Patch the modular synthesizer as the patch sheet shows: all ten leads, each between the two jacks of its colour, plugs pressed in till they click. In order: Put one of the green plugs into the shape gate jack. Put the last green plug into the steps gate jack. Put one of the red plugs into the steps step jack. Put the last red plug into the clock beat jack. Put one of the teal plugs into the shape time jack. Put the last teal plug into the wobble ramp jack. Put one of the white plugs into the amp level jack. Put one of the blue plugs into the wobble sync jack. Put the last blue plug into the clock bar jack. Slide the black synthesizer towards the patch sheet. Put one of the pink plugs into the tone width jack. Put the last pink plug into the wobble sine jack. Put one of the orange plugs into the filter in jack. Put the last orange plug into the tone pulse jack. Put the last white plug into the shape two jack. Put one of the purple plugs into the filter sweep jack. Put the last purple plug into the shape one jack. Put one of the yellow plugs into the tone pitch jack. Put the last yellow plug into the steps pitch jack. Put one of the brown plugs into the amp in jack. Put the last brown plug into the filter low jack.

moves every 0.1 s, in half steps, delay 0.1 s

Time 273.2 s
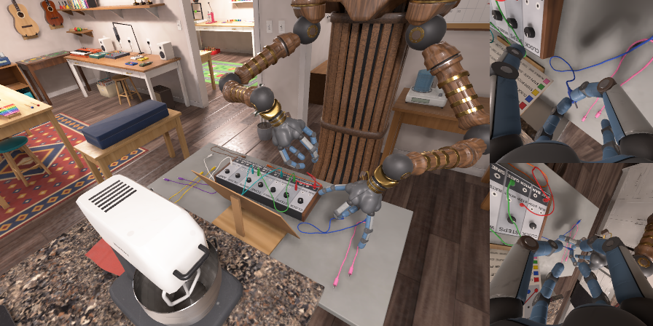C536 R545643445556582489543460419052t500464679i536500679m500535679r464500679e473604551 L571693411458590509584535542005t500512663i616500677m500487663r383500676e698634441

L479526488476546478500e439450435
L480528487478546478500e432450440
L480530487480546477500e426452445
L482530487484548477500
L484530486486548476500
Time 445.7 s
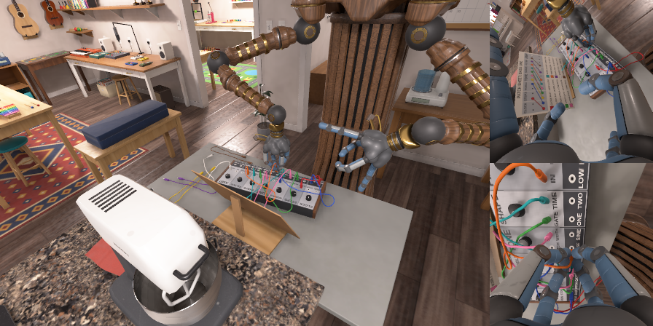C536 R522695501499600499595501530005t500486678i514501678m499511678r490500678e460583573 L572644438427558538546500589044t500532663i646500657m500468663r354500658e720624444

R501502502
R501504502
R503504501
R503504501
R503504501502500499500
R503504501
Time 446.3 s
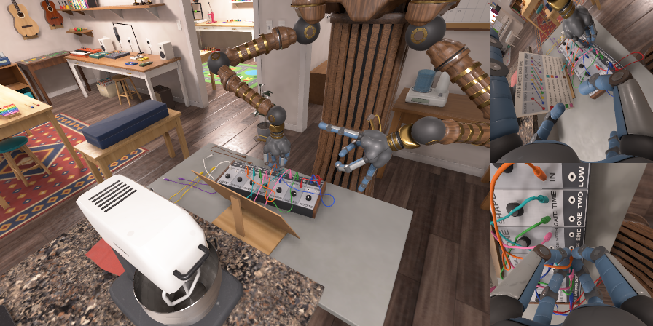C536 R522696500499600499595501530005t500486678i514501678m499511678r490500678e460584573 L572644438427558538546500589044t500532663i646500657m500468663r354500658e720624444

R503504501
R503504501
R503504501
R501506502
R499506503t500523485i465500474m501467475r534500474
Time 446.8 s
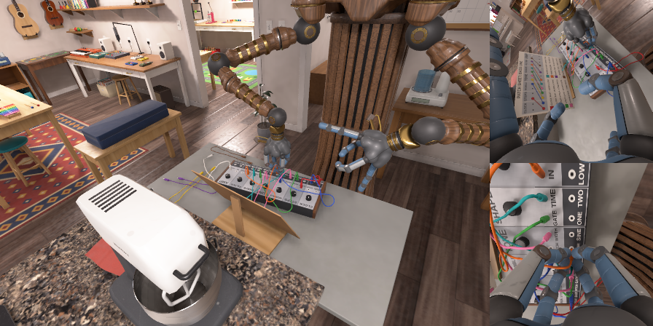C536 R522697500499600500595501530005t500486678i514500678m499511678r490500678e461585572 L572644438427558538546500589044t500532663i646500657m500468663r354500658e720624444

R500506504t500526482i461500470m501464470r538500469
Rt500528479i458499465m501460466r541500465
hold
R501502502
hold
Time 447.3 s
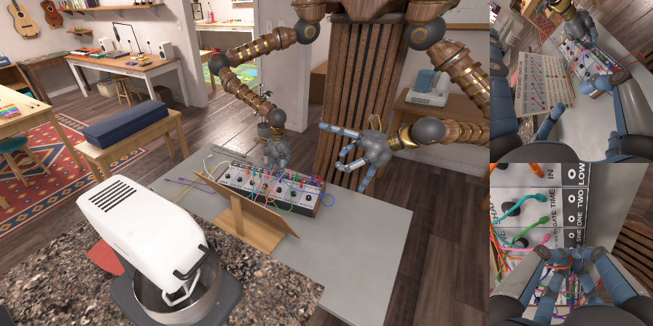C536 R522698500499600500595501530004t500487677i514501678m499510677r490501678e461585572 L572644438427558538546500589044t500532663i646500657m500468663r354500658e720624444

Rt500532475i454499458m501456459r546499458
R501506502t500534472i450499453m501453454r549499452
R501512502t500535472i450499452m501452453r549499451
R502514504
R500516504m501452452
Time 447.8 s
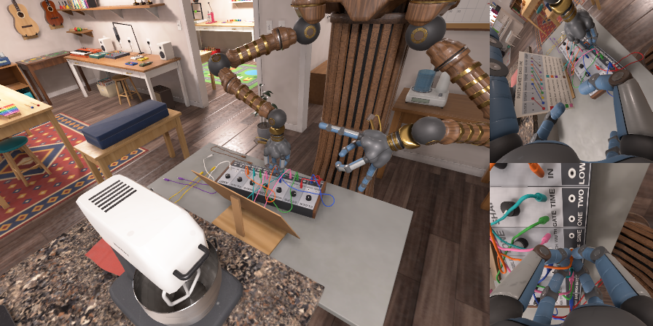C536 R522699500499600500595501530004t500487677i514501678m499510677r490501678e461586572 L572644438427558538546500589044t500532663i646500657m500468663r354500658e720624444

R499518503
R501516502
R502516504
hold
R500510504
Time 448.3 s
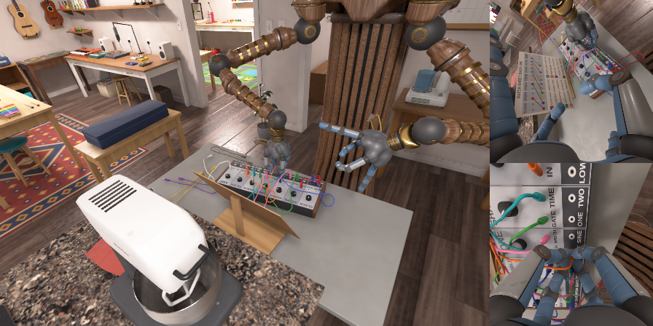C536 R522700500499600500595501530004t500487677i513501678m499510677r490501677e461587572 L572644438427557538546500589044t500532663i646500657m500468663r354500658e720624444

R500506504
hold
hold
Lm500499500
Lt500509507i495500504m500490507r505500504
Lt500528515i484500512m500467517r516500512
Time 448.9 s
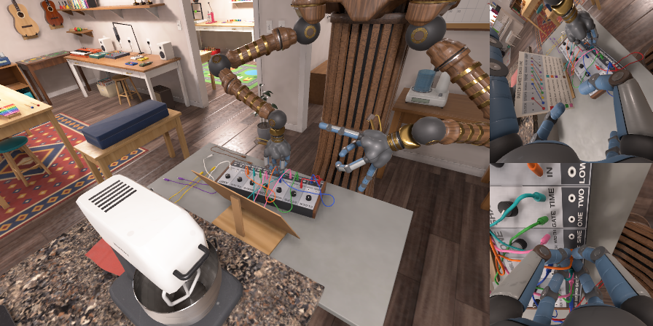C536 R522700500499600500595501530004t500487677i513501678m499510677r490501678e461587572 L572644438427557538546500589047t500533664i645500658m500467664r355500658e720624444

Lt500556518i472500518m500440518r528500518
Lt500565510i469500517m500438509r530500517
Lt500545502m500452499r522500511
Lt500526497m500475496
Lt500510497
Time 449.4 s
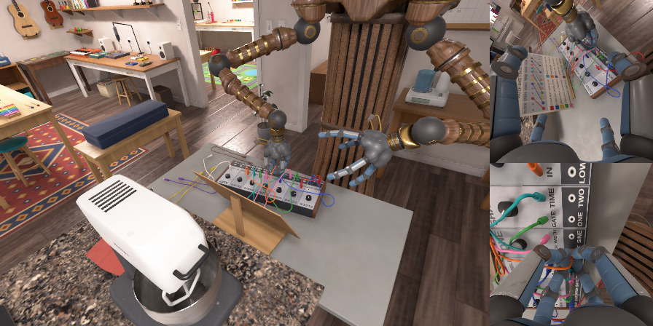C536 R522700500499600500595501530004t500487677i513501678m499510677r490501678e461587572 L572644438427557538546500589191t500605681i611500678m500394680r389500679e720624444

hold
R501500502 Lt500501499r501500500
hold
hold
hold
R501498502
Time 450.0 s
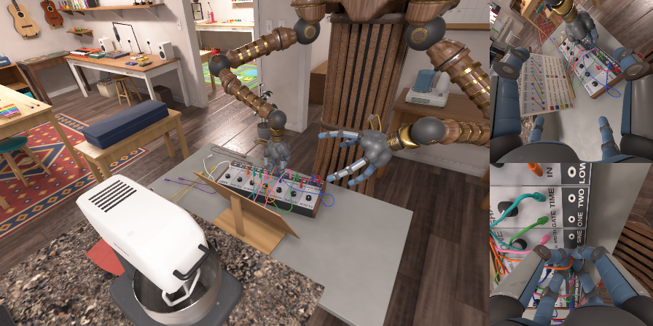C536 R522700500499600500595501530004t500487677i514501678m499510677r490501678e461587572 L572644438427558538546500589195t500609679i610500679m500391679r391500679e720624444

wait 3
Lt500499500i499500500
R501500502t500529477i456499460m501458461r543499460 Lt500493500i493500500m500506500r506500500
R501504502t500508491i481499483m501484484r517499484 Lt500488500i488500500m500511500r512500500
R500506504t500485500i512499498m501515499r485499499 Lt500488500i488500500m500511500r511500500
Rt500478502i522499501m501525502r474499501 Lt500491500i488500500m500510499r510500499
Rt500476504i525500503m501529504r471500503 Lt500495500i488500500m500510499r511500499
Rt500487503i518500504m500519504r473500504 Lt500496500i488500500m500511500r511500500
Rt500497500i506500501m500507501r482500502 Lt500495500i488500500m500512500r512500500
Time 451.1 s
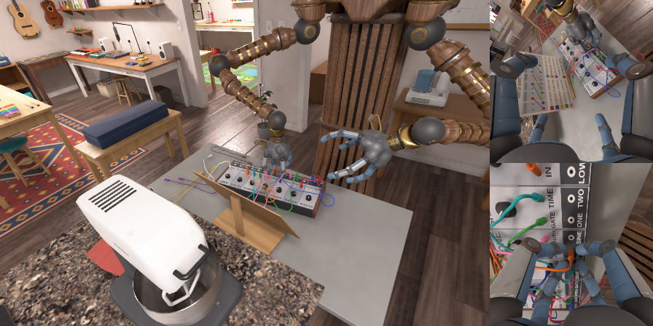C536 R522701501499600500595501530050t500464679i534500678m500534678r468500677e461587572 L572644438427558538546500589166t500594679i590500679m500408679r409500679e720624444

Rt500501500m500500501r487500502 Lt500493500i488500500m500512500r513500500
Rt500502500 Lt500492500i488500500m500512500r512500500
Rt500501500i499500500r495500502 Lt500491500i488500500m500512500r512500500
Rr497500502 Lt500491500i488500500m500512500r512500500
Rr499500502 Lt500491500i488500500m500512500r512500500
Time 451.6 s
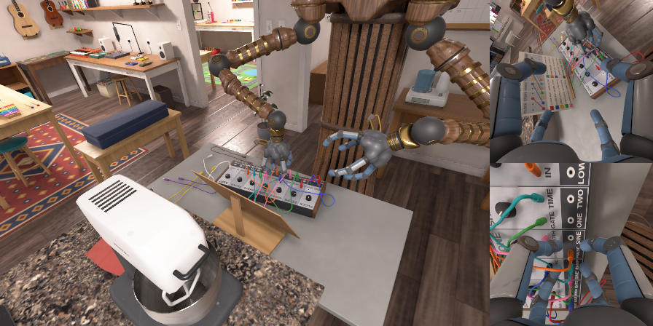C536 R522701501499600500595501530052t500464679i537500679m500536679r457500678e461587573 L572644438427558538546500589137t500582679i573500679m500426679r426500679e720624444

R502498499r500499502 Lt500491500i488500500m500512500r512500500
Rr501499501 Lt500491500i488500500m500512500r512500500
Rr501499501 Lt500490500i488500500m500512500r512500500
Rr501499500 Lt500488500i488500500m500512500r512500500
Rr501500500 Lt500488500i488500500m500512500r512500500
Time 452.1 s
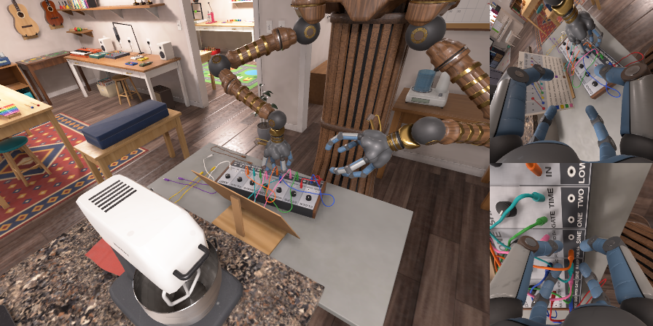C536 R522701500499600500595501530052t500464679i536500679m500536679r461500680e461587572 L572644438427558538546500589105t500568679i555500679m500443679r444500679e720624444

Rr501500500 Lt500488500i488500500m500512500r512500500
Lt500488500i488500500m500512500r512500500
Rr501500500 Lt500488500i489500500m500512500r511500500
Lt500488500i495500500m500505500r505500500
Lt500488500i496500500m500505500r505500500
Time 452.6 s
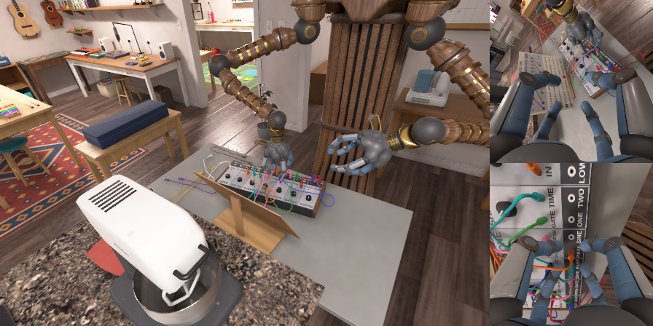C536 R522701500499600500595501530052t500464679i536500679m500536679r464500679e461587572 L572644438427558538546500589068t500549679i538500679m500461679r461500679e720624444

Lt500497499i498500499m500502499r502500499
Lt500492497i485500495m500516495r516500495
Lt500497500i499500500m500501500r501500500
Lm500499501
Lt500499501
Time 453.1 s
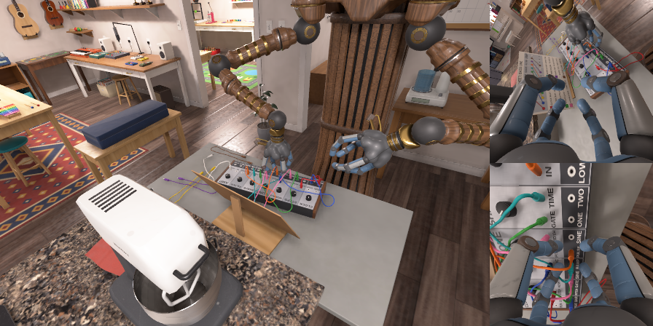C536 R522701500499600500595501530052t500464679i536500679m500536679r464500679e461587572 L572644438427558538546500589049t500538678i531500677m500469677r469500677e720624444

Rr500500501 Lt500494498i492500497m500508497r508500497
Lt500498500i501500500m500499500r499500500
hold
R501496502 Li506500502
R501494502r500500499 Lr497500501
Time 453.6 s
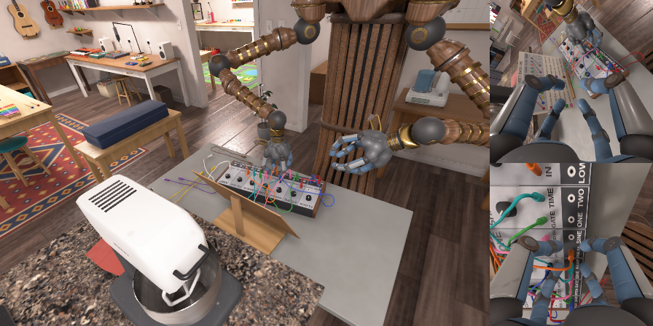C536 R522701500499600500595501530052t500464679i536500679m500536679r464500680e461587572 L572644438427558538546500589050t500536678i534500678m500466678r466500678e720624444

R501490502
R501484502
R501464502
R499436503
R499416503500506500500
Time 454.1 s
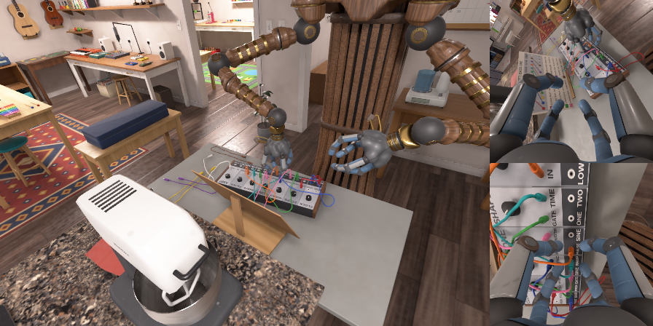C536 R522694500499600500595501530052t500464679i536500679m500536679r465500679e460582573 L572644438427557538546500589051t500536679i535500679m500465678r465500679e720624444

R501406502500516500500
R496402504500526500500
R487402506500536500500e489450528
R474414511499540498500e492452538
R460430518502538499500
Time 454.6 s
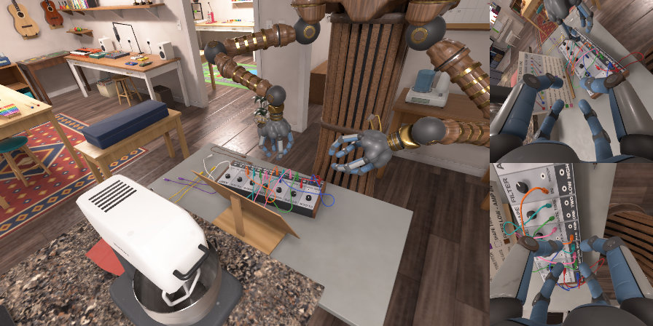C536 R520668501499600499600501508052t500464679i536500679m500536679r464500679e457568581 L572644438427557538546500589051t500536679i536500679m500465678r465500679e720624444

R459452520502530499500
R470472515500520500500
R482486509500510500500
hold
hold
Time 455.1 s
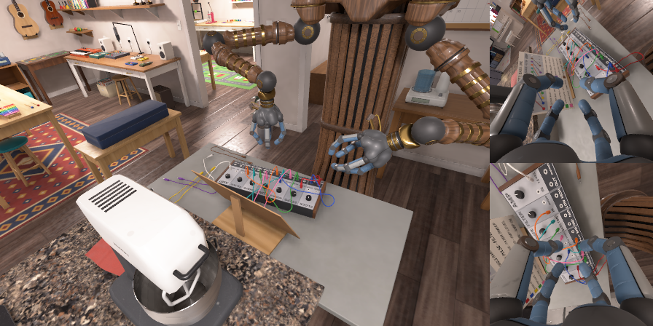C536 R512659505499600500599500488052t500464679i536500679m500536679r464500679e456564589 L572644438427558538546500589051t500536679i536500679m500465678r465500679e720624444

hold
hold
Rt500495502i507500503m500504501r492500503
Rt500476506i530500507m500523505r468500507
Rt500451506i564500503m500550505r435500503
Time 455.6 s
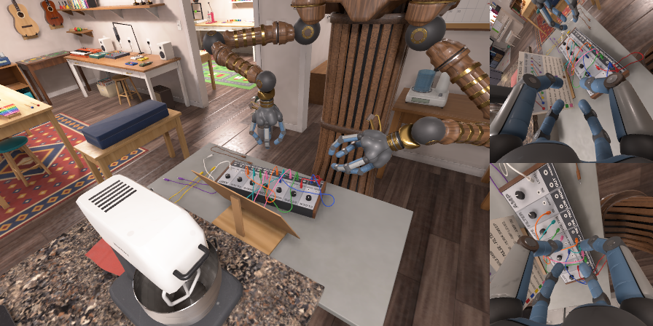C536 R512659505499600500599501488065t500457681i544500682m500542681r455500682e456564589 L572644438427558538546500589051t500536679i536500679m500465678r465500679e720624444

Rt500438500i587500487m500564500r413500486
Rt500450494i573500480m500553494r428500479
Rt500471493i543500481m500531493
Ri519500487
Ri508500494r486500490
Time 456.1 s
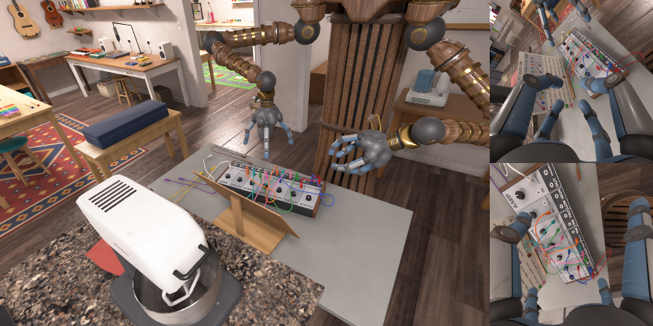C536 R512659505499600500599501488195t500391679i634500668m500609679r365500666e456564589 L572644438427558538546500589051t500536679i536500679m500465678r465500679e720624444

Ri507500494r489500491
Rt500502500i512500490m500499500
R497498504500504500500t500511500i509500492m500493500
R493500508500510500500t500513500m500488500
R484500517500520500500t500511500m500488500
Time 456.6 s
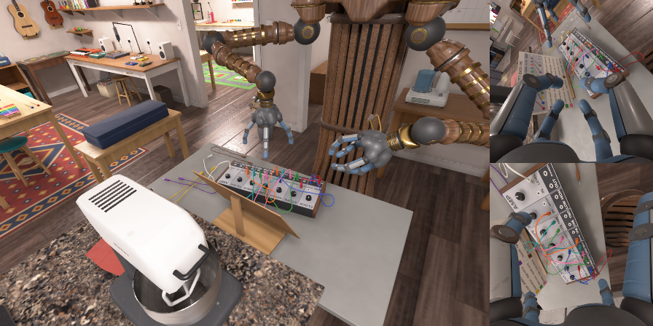C536 R511659505499600500599501484184t500399679i642500661m500603679r359500662e456564590 L572644438427558538546500589051t500536679i536500679m500465678r465500679e720624444

R474500524500532500500t500507500m500489500
R467502528500542500500t500505500m500488500
R462502532500548500500t500505500m500488500
R461502535500548500500t500506500m500488500
R461502533500548500500t500507500m500488500e507504550
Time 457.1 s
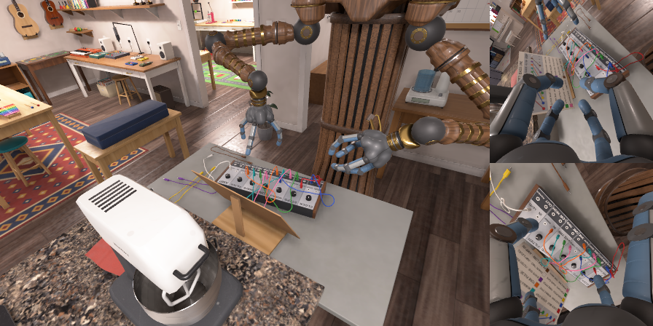C536 R502660513500600500585500447156t500409679i642500661m500585679r359500662e458566604 L572644438427558538546500589051t500536679i536500679m500465678r465500679e720624444

R461502533500548500500t500508500m500488500e509504549
R461502533500548500500t500508500m500488500e511508548
R464502531500546500500t500508500m500488500e511508544
R468502529500542500500t500508500m500488500
R474500524500534500500t500508500m500488500
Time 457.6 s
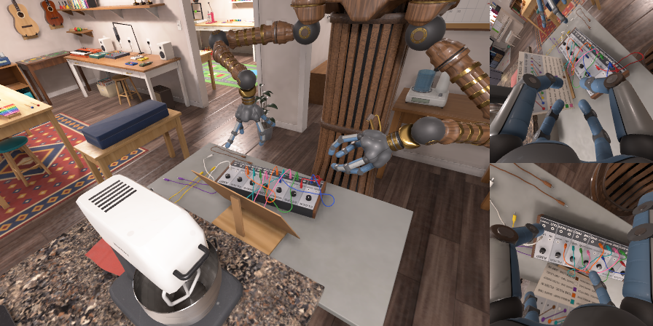C536 R491660521500600500553500415126t500422679i642500661m500567679r359500662e461568619 L572644438427558538546500589051t500536679i536500679m500465678r465500679e720624444

R483500515501522502500t500509500m500488500
R493500508501512502500t500509500m500488500
R499500503t500511500m500488500
Rt500512500m500488498
Rt500512500m500488493
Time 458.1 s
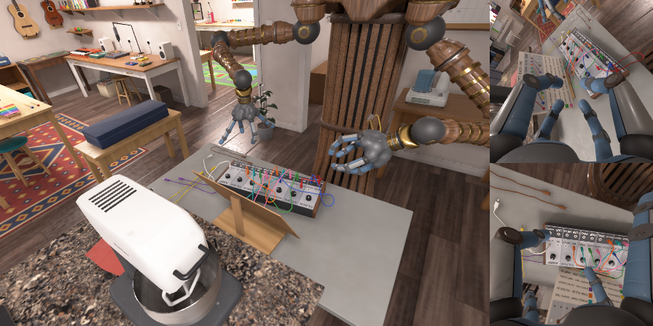C536 R489661523500600500543500410093t500437679i642500661m500550679r359500662e462569622 L572644438427558538546500589051t500536679i536500679m500465678r465500679e720624444

Rt500512500m500488490
Rt500512500m500489487
R503498501t500512496m500495493
R503496501t500513491m500496494
Rt500511489m500496497
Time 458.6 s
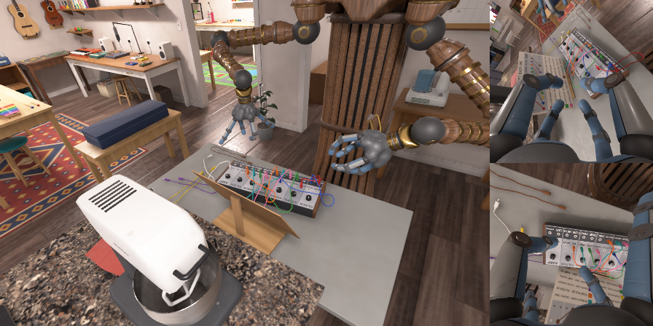C536 R489661523500600500543500410059t500456675i642500661m500535665r359500662e462569621 L572644438427558538546500589051t500536679i536500679m500465678r465500679e720624444

R503498501t500510489
Rt500509495i503500497m500494496r496500496
Rt500512495i501500499m500482489r498500499
Rt500498500i504500496m500500501r495500495
Rt500498498m500505503
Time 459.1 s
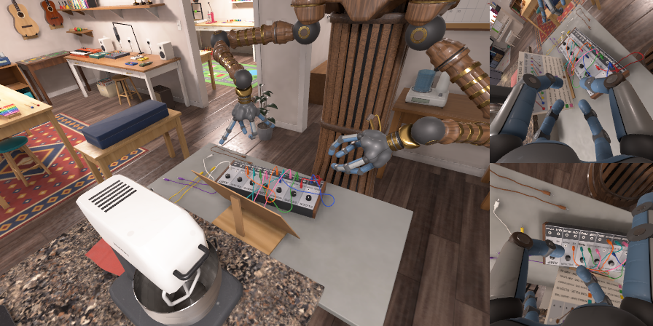C536 R489660523500600500543500410031t500472664i640500662m500522657r358500661e461569621 L572644438427558538546500589051t500536679i536500679m500465678r465500679e720624444

Ri505500496 B500499500
Rt500501498 B500493500
Ri505500496 B499483500
Ri504500496 B498472500
B497463500
